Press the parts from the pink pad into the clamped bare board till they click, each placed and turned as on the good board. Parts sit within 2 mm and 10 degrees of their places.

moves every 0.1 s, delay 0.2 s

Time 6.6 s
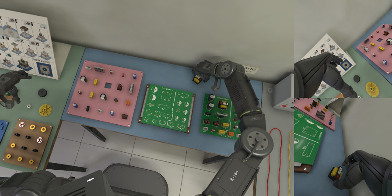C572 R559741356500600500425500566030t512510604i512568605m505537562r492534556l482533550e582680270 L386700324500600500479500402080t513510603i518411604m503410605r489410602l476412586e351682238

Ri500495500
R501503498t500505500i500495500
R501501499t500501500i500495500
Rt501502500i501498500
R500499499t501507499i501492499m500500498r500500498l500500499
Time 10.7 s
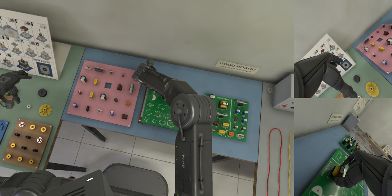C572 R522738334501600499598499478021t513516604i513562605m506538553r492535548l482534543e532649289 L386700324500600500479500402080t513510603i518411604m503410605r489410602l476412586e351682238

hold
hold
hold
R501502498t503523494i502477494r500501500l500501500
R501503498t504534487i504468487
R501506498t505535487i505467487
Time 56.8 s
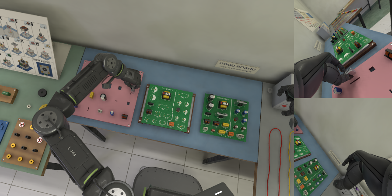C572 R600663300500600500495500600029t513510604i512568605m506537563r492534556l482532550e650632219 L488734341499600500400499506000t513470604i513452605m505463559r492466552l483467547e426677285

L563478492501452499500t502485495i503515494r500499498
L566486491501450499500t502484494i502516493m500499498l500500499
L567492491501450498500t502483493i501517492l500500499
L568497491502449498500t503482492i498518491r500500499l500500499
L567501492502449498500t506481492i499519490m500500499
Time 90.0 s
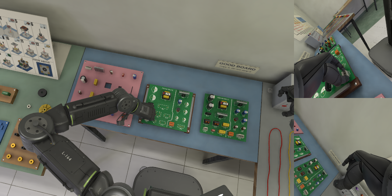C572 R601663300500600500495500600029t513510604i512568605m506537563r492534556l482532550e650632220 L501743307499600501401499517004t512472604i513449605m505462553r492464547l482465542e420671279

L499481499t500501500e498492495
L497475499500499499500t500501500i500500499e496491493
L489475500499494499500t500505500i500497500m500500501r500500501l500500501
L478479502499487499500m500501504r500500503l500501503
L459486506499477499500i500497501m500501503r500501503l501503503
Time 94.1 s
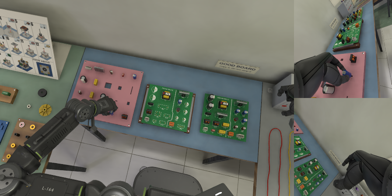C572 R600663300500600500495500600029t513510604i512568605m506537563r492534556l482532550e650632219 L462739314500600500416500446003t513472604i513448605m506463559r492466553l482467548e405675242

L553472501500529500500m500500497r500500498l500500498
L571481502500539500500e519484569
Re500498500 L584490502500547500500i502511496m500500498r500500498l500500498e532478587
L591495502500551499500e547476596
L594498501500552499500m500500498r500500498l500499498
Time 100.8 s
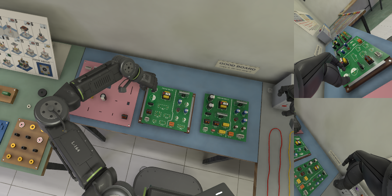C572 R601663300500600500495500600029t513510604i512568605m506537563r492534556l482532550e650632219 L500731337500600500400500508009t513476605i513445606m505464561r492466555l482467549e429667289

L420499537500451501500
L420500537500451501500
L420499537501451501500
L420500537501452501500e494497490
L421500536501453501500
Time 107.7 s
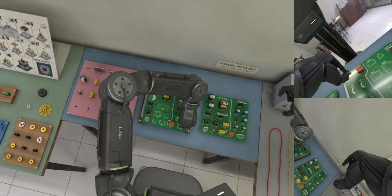C572 R601663300500600500495500600029t513510604i512568605m506537563r492534556l482532550e650632219 L537735300500600500517500598001t513470604i513452606m505462553r491465548l482466543e478658308

L500512499
hold
hold
hold
hold
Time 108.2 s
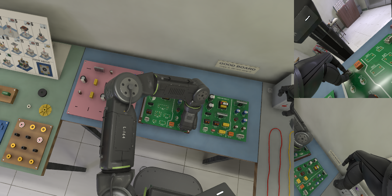C572 R601663300500600500495500600029t513510604i512568605m506537563r492534556l482532550e650632219 L538740299500600500521500598001t513470604i513452606m505462553r491465548l482466543e483661308

hold
L499499499
L498499499
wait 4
L498501500497498499500
L498502500496497498500
L498503500496497498500t502490497r500499499l500499499
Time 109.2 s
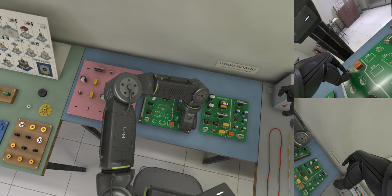C572 R601663300500600500495500600029t513510604i512568605m506537563r492534556l482532550e650632219 L538740299500600500521500598001t513470604i513452606m505462553r491465548l482466543e482662308

L498504500497498499500
L499504500
L499504499
hold
hold
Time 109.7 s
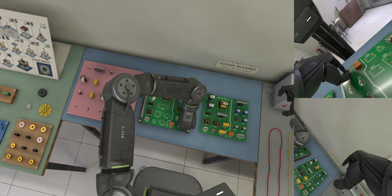C572 R601663300500600500495500600029t513510604i512568605m506537563r492534556l482532550e650632219 L537742300502600496518504598001t513471604i513452606m505462553r491464547l481465542e481664308

hold
hold
hold
L499503499t502483494i503518492m500500501r500500501l500500501
L499506499t503476490i505524488
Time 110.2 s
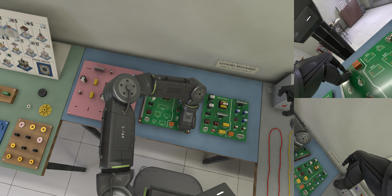C572 R601663300500600500495500600029t513510604i512568605m506537563r492534556l482532550e650632219 L537742299502600496518504598001t513471604i513452606m505462553r491464547l481465542e481664308

L499509499i504525487
L498510499m500500499r500500499
L499510499
Lt503476489
L499509499
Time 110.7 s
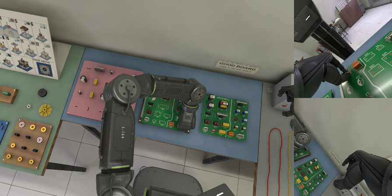C572 R601663300500600500495500600029t513510604i512568605m506537563r492534556l482532550e650632219 L537743299502600496518504598000t512470604i513453605m505462553r491464547l481465543e481665308

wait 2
L499503499t501488496i502513495e504499500
L499498499t500500501i500500501
L499493499t500501500i500499500
L499487499t501501500i500499500
L497479501501499500500t501502499i500499499
L493472504502496501500t500502499i500498499
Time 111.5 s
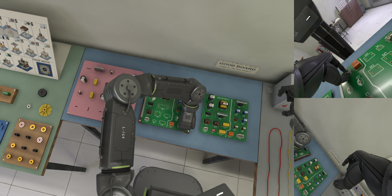C572 R601663300500600500495500600029t513510604i512568605m506537563r492534556l482532550e650632219 L537743300502600496518504598002t512472604i513451606m505462552r491464547l481465543e481664308

L483472514503489502500t500503500i500497500e477479496
L471475525503480502500t500501500i500496500m500501504r500501504l501501503e466481495
L457483540503471502500t500501501i499498500m500501503r500501503l500501503e451487492
L446490550502464501500m500501506r500502506l501502504e443497490
L438496556501459500500r500500503l500500502e442503488
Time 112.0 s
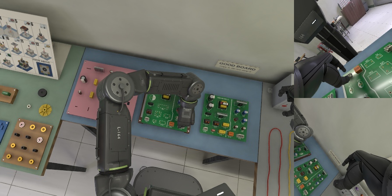C572 R601663300500600500495500600029t513510604i512568605m506537563r492534556l482532550e650632219 L534734303501600498510502600006t512474604i513448605m505463553r491464548l481465544e475658307

L435499558500457500500r500500503l500500501e444506485
L434499559500456500500m500500502r500500502l500500501e451506484
L434500559500456501500m500500502
L434501559500456501500m500500502l500500501
L434503560500456501500m500500502r500500501l500500501
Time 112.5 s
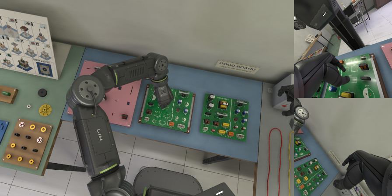C572 R601663300500600500495500600029t513510604i512568605m506537563r492534556l482532550e650632219 L512732324501600499459501591007t512475605i513447605m505464559r491466554l481466548e454658303

L434507560501456501500
L435513559501457501500m500499501l501500501e485529494
L440519554501460501500
L447523546501465501500
L462522533501474501500l500501501
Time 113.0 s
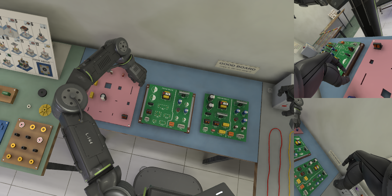C572 R601663300500600500495500600029t513510604i512568605m506537563r492534556l482532550e650632219 L487733347500600499416501554007t512475605i513447605m505464562r492466555l482466549e443664298

L476518521501483501500
L488511511
hold
L499502501501499500500
hold
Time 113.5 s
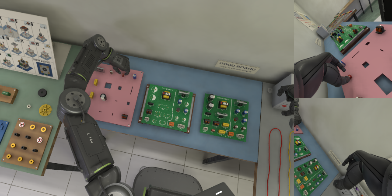C572 R600663300500600500495500600029t513510604i512568605m506537563r492534556l482532550e650632219 L473741360500600499403500523007t512475605i513447605m505463562r492466555l482467550e444674299

hold
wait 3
L501499499
L502499499
hold
hold
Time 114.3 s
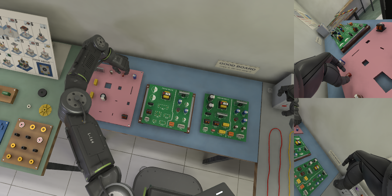C572 R601663300500600500495500600029t513510604i512568605m506537563r492534556l482532550e650632219 L472741360500600500402500522007t512475605i513447605m505463562r492466555l482467550e444674299

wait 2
L500503499500499500500
L499508499500498500500
L499511499
L500511499t500497500i500502500
L500507499t500495500i500505500
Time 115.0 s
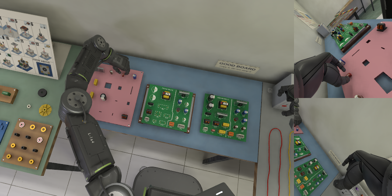C572 R601663300500600500495500600029t513510604i512568605m506537563r492534556l482532550e650632219 L473742361500600500402500521007t512475605i513447605m505463562r492466555l482467550e444675299

Lt500495500
Lt500495500i501505500
Lt500495500i501505500
Lt500499500i500503500
Lt501495498i501505498l501500499
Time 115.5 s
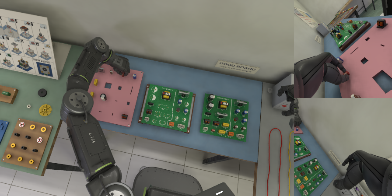C572 R601663300500600500495500600029t513510604i512568605m506537563r492534556l482532550e650632219 L472745361500600500402500520000t512470605i513451606m505463562r492466555l482467550e445677299

Lt501490496i501509496m500500497r500500497l501500498
L500499498
L501494497500501500500t501489497i502510497l501500498
L503488494500503500500m500500497r500500498l501500498
L509478486500511500500t501490497r500500498
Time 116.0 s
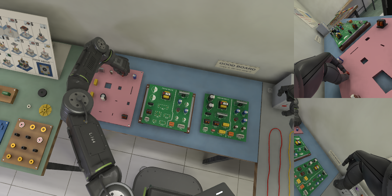C572 R601663300500600500495500600029t513510604i512568605m506537563r492534556l482532550e650632219 L472745361500600500402500520000t513469604i513453605m506463559r492466553l482467548e444676299

L516471475500520500500i501511496m500500497r500500498l500500498
L526467460500532500500
L534468448500542500500m500500498r500500498l500500498e493472495
L539475440500549500500e502465499
L542483435500553500500i502510496m500500498r500499498l500499498e511465504
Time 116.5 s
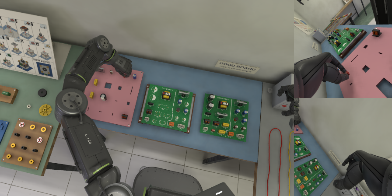C572 R600663300500600500495500600029t513510604i512568605m506537563r492534556l482532550e650632219 L477738355500600500407500536000t512468605i513453606m506463556r492466550l483467546e441671298

L542491433499554500500e519465507
L542496432499554500500e524470509
L542498432498554500500m500499498r500499499l500499499e530474511
L542499433498554500500e534479512
L539499437498551500500e537484513
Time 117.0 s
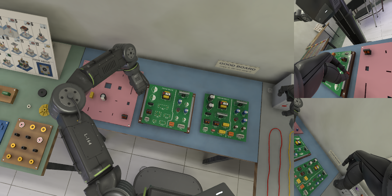C572 R601663300500600500495500600029t513510604i512568605m506537563r492534556l482532550e650632219 L492732332500600501449499586000t512468605i514453605m506463554r492465548l482466544e443659298

L535501444499546500500e536489512
L526506457499535500500e530495510
L518511470499523500500
L509517483499513500500
L504521492
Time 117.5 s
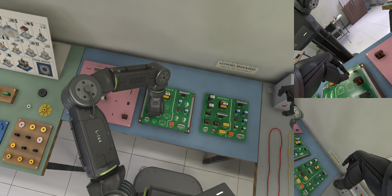C572 R601663300500600500495500600029t513510604i512568605m506537563r492534556l482532550e650632219 L507732308500600501513499599000t512468605i514453605m506462552r492465547l482465543e457652303

L501520497
L500517498t502490496r499499499
L500511499
hold
hold
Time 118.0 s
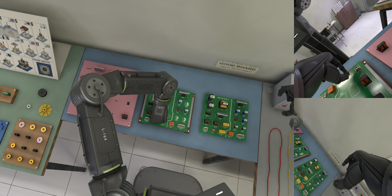C572 R601663300500600500495500600029t513510604i512568605m506537563r492534556l482532550e650632219 L509739306500600500521500598000t512468604i514453605m506462552r491464547l482465543e460656304

hold
L499500499
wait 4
L498500499
hold
Lt503490497
hold
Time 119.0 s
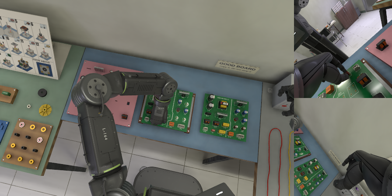C572 R601663300500600500495500600029t513510604i512568605m506537563r492534556l482532550e650632219 L509741305500600500521500598000t513469604i514453605m506462552r491464547l482465543e460657305

hold
L500500500498497500500
L501501500496494501500
L501502500e504504502
L500503500e504504502
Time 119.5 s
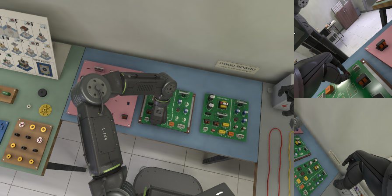C572 R601663300500600500495500600029t513510604i512568605m506537563r492534556l482532550e650632219 L509741305500600499521501598000t514469604i514453605m506462552r491464547l482465543e460657304

L499504500e502502501
L499504499e502502501
hold
hold
hold
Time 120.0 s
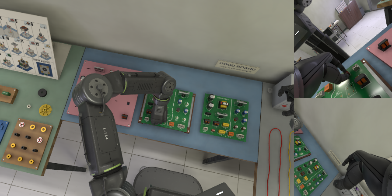C572 R601663300500600500495500600029t513510604i512568605m506537563r492534556l482532550e650632219 L509742306499600496516504599000t514469604i514453605m506462552r491464547l482465543e461658305

L499503499t501487496i501512496m500500501
L499505499t502480492i503519491r500500501l500500501
L499508499t503475489i505523488
L500510499i505524488
L499510500t503475488r500500499l500500499
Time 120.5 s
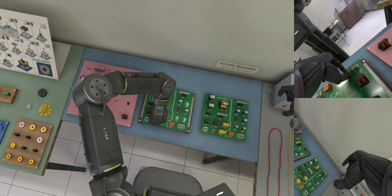C572 R601663300500600500495500600029t513510604i512568605m506537563r492534556l482532550e650632219 L509742306499600496516504599000t513468604i514454605m506462553r491464547l482465543e461658305

hold
hold
L499508499
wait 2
L499503499t501488495i502513495
L499499499t499500500i500501500
L499493499t500501500i500499500
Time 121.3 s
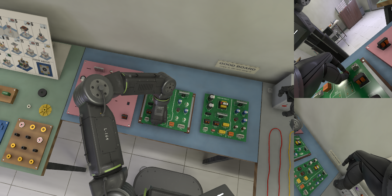C572 R601663300500600500495500600029t513510604i512568605m506537563r492534556l482532550e650632219 L509743306499600496516504599000t513467604i513453605m506462553r491464547l481465542e461659305

L499487499
L498479499501499499500e495486496
L496473500502497499500t500501500i500499500
L485475504503491499500t500507500i499493500m500500502r500500501l500500501
L471481510503482500500m500503504r500503503l500501502
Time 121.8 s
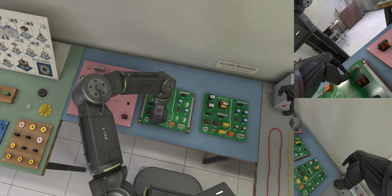C572 R601663300500600500495500600029t513510604i512568605m506537563r492534556l482532550e650632219 L509740306499600496516504599000t513469604i513452606m506462553r491464547l481465542e460658305

L450489519502470500500m500501503r500502505l501502505e447496476
L433495526501460500500t500503500m500502504r500501503l501501503e437502468
L421498531501452500500m500501503r500500502l501500502e433507461
L416499533500448500500m500501503r500499503l500500501e433518456
L413500534500446500500
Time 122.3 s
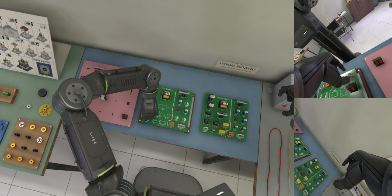C572 R601663300500600500495500600029t513510604i512568605m506537563r492534556l482532550e650632219 L497733311500600500490500599009t513476604i513445606m506464557r491466551l482467546e445653298

L412501534500446501500m500500502r500499503l500500501e447528454
L412503534500446501500r500500502l501500501e458528459
L413506534500447501500m500499501l501500501e468527465
L419511531500451501500r500501501l500500501
L429516527500457501500m499499501l500500501
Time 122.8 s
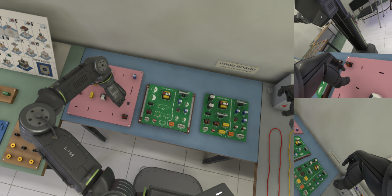C572 R600663300500600500495500600029t513510604i512568605m506537563r492534556l482532550e650632219 L462734326501600500424501565009t513477604i512444606m506465561r491465555l482467548e420664278

L448517520500468501500l500500502
L467516513501479501500
L483510506
hold
hold
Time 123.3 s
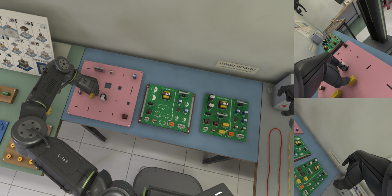C572 R600663300500600500495500600029t513510604i512568605m506537563r492534556l482532550e650632219 L440739334501600499403501524010t513477604i513444606m505464562r491466556l482467550e417668275

L500500500
L500500499500500501500
hold
hold
L501503500
L501507500
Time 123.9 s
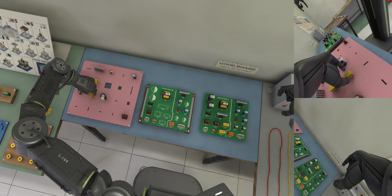C572 R600663300500600500495500600029t513510604i512568605m506537563r492534556l482532550e650632219 L438740335500600500402500520010t513477604i513444606m505464562r491466556l482467550e417669274

L501510500
L501510500t500498501i501504500
L501507499t500496501i501506500
L501504499t500495500i501507500
Lt499494500i500507500
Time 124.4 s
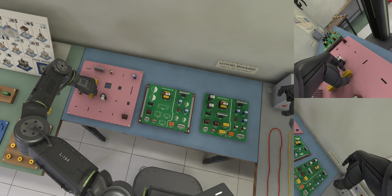C572 R600663300500600500495500600029t513510604i512568605m506537563r492534556l482532550e650632219 L438743335500600500402500520009t513477604i513445606m505464562r491466556l482467550e418670276

Lt499494500i500507500
Lt500497499i500504498
Lt501493497i502509496m500500499r500500499l501500499
Lt502489495i503513494m500500497r500500497l501500498
L500498499500499500500t501488496
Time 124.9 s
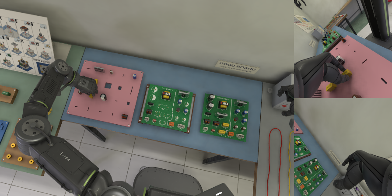C572 R601663300500600500495500600029t513510604i512568605m506537563r492534556l482532550e650632219 L438744335500600500402500521002t512472605i513451606m505464562r491466556l482467550e418670276

L502493498i501512496m500500497l501500498
L506487496500496500500m501500497r500500498l501500498
L518478492500490500500r500500498
L533471486500481500500m500500497r500500498l500500498
L551468478500471500500
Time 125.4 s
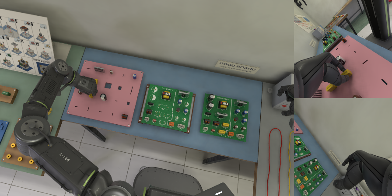C572 R600663300500600500495500600029t513510604i512568605m506537563r492534556l482532550e650632219 L439743335500600500402500519001t512472604i513452606m505464558r492466553l483467547e417670275

L567469472500462500500t502488496m500500497r500500498l500500498
L578475468501456500500
L584483466501453499500m500499498r500500498l500499498
L585490466502453498500
L584493467502454497500
